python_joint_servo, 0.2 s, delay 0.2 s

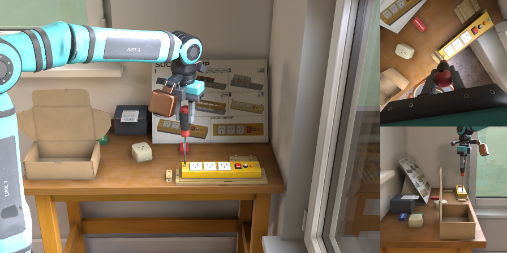R joints 10 -2 106 1 74 155, 635 -93 221, 4 1 -100, 26 -97 0, 31. Base. Camera -410 -989 918, 68 57 -47, 64 -77 0
arm.servo_j([0.168, -0.030, 1.847, 0.020, 1.285, 2.704])
arm.gripper.move(0.031)
base.move(0.000, 0.000, 0.000)

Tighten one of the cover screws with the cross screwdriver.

arm.servo_j([0.174, -0.018, 1.824, 0.038, 1.332, 1.710])
arm.gripper.move(0.022)
